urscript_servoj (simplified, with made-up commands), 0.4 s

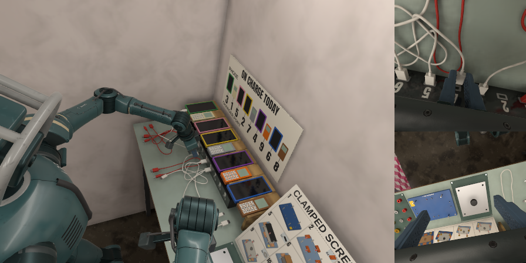R joints 125 53 -99 117 -63 97 -116, 362 -206 268, 0 0 -100, 0 100 0, 110. L joints 73 53 -81 88 68 -70 38, 571 310 35, 34 1 -94, -1 100 1, 15. Torso joints 380. Base. Camera 257 -405 866, 30 68 -67, 94 -33 9
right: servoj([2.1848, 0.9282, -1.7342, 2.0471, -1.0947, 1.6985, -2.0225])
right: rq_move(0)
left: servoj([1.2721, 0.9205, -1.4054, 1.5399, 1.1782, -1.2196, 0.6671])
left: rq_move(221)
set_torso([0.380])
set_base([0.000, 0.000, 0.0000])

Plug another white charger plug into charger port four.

left: servoj([1.2693, 0.9041, -1.4018, 1.5118, 1.1739, -1.2048, 0.6571])
left: rq_move(240)
set_base([0.000, 0.000, -0.0005])
